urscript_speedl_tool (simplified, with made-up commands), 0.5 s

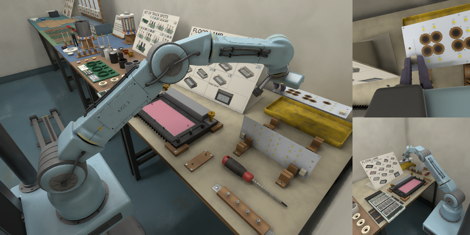R 370 358 641, 44 81 38, 67 -1 -74, 12. Base. Camera 499, -2 61 79, 100 3 0

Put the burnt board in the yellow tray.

speedl(in_tool([-0.016, 0.033, 0.158, 0.01, 0.00, -0.02]), a=5)
rq_move(255)
set_base([0.000, 0.000, 0.000])
